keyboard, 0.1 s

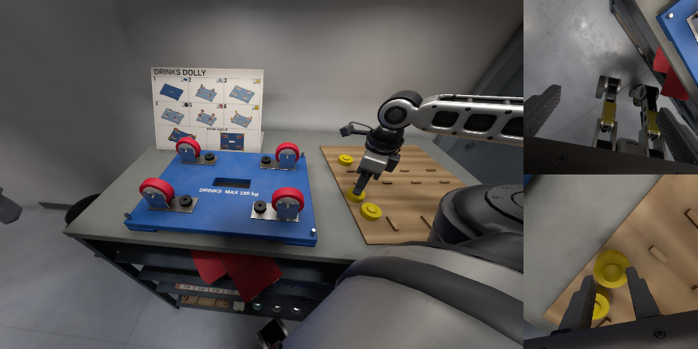R 270 342 338, 1 100 0, 58 0 82, 35. L -326 154 80, 0 100 0, 83 0 56, 110. Base. Head -34 42. Camera 1260, 0 67 74, 100 0 0

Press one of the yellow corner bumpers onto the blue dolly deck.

R> f5
